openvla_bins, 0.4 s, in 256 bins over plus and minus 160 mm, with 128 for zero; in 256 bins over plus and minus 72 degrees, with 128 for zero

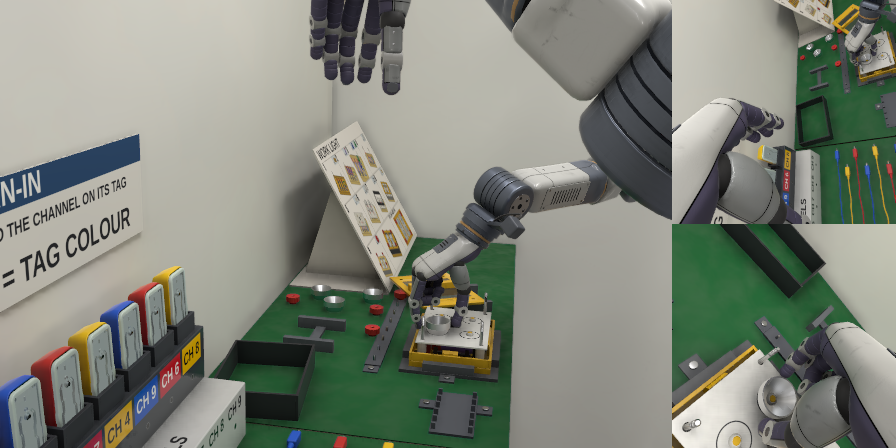R 161 151 1306, 1 97 24, -99 4 -13, 28, tips 15 17 125, 15 76 125, 7 44 73, -10 41 62, -22 41 56. L 35 -138 768, -2 97 25, 22 25 -94, 96, tips 15 12 123, 21 -106 124, 4 -106 125, -13 -107 122, -28 -104 102. Base. Camera 538, 2 -97 -25

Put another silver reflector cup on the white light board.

127 116 126 128 128 128 79 128 127 128 128 130 128 128 128 128 128 128 131 129 128 130 128 128 128 128 128 128 255 128 128 128 128 128 128 128 128 128 128 128 128 128 128 128 128 128 128
